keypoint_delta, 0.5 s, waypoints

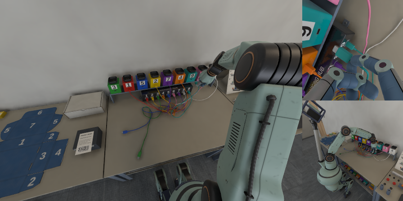R 354 486 587, -7 93 37, 21 38 -90, 11, tips 0 28 102, 7 1 144, -6 1 144. Base. Camera 644, 0 75 66, 100 0 0

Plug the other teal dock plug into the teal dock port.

R490513540501501498499498506i490500495m512498494 B500500500
